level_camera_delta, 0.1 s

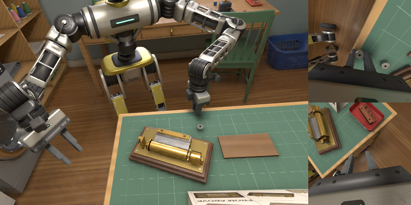R -274 452 280, 44 87 -24, -48 0 -88, 35. L 120 598 551, 0 100 0, 24 0 -97, 24. Base. Camera 1413, -7 70 71, 100 10 0

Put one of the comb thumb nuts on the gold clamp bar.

L500499500500500500489 B500500500
